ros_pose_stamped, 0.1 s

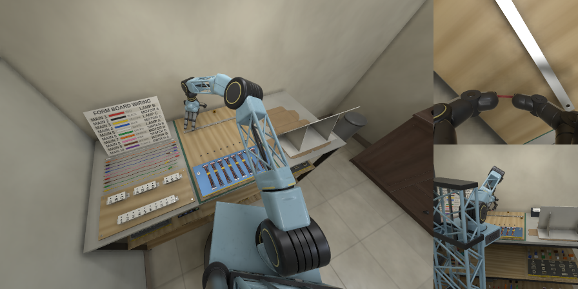R 809 476 48, 0 1 -100, -99 17 0, 19, tips 0 -23 158, 30 116 164, 0 19 160, -30 114 166. Base. Head 7 54. Camera 13 213 828, 59 7 -81, 12 -99 0
pose: {position: {x: 0.8088, y: 0.4765, z: 0.0479}, orientation: {x: -0.646, y: 0.763, z: 0.003, w: 0.001}}
gripper: {position: 0.0185}
thumb: {thumb_x: 0.0000, thumb_y: -0.0227, thumb_z: 0.1576}
index: {index_x: 0.0303, index_y: 0.1164, index_z: 0.1639}
middle: {middle_x: 0.0000, middle_y: 0.0191, middle_z: 0.1598}
ring: {ring_x: -0.0303, ring_y: 0.1139, ring_z: 0.1660}
base: {forward: 0.0000, left: 0.0000, turn_left: 0.000}
head: {pan: 0.118, tilt: 0.937}

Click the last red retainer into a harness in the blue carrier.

pose: {position: {x: 0.7795, y: 0.4283, z: 0.0513}, orientation: {x: -0.610, y: 0.792, z: 0.005, w: -0.001}}
gripper: {position: 0.0162}
thumb: {thumb_x: 0.0000, thumb_y: -0.0225, thumb_z: 0.1567}
index: {index_x: 0.0303, index_y: 0.1167, index_z: 0.1636}
middle: {middle_x: 0.0000, middle_y: 0.0182, middle_z: 0.1594}
ring: {ring_x: -0.0303, ring_y: 0.1193, ring_z: 0.1613}
base: {forward: 0.0001, left: 0.0000, turn_left: 0.000}
head: {pan: 0.117, tilt: 0.937}
